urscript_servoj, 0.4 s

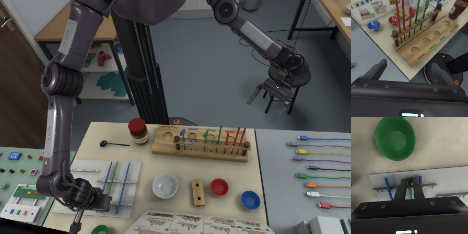R joints -10 49 15 38 -62 -25 84, 207 -636 26, -3 6 -100, -87 -49 0, 16. L joints 41 -15 38 31 -47 -88 -78, 542 -8 157, -24 -66 -71, -94 34 0, 110. Torso joints 944. Base. Camera 623 -640 831, -41 49 -77, 82 57 -9
servoj([-0.1775, 0.8594, 0.2698, 0.6581, -1.0762, -0.4341, 1.4585]) # right
rq_move(217) # right
servoj([0.7097, -0.2643, 0.6637, 0.5448, -0.8239, -1.5296, -1.3591]) # left
rq_move(0) # left
set_torso([0.944])
set_base([0.000, 0.000, 0.0000])

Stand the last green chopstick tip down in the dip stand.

servoj([-0.1792, 0.8569, 0.2662, 0.6599, -1.0647, -0.4365, 1.4566]) # right
rq_move(255) # right
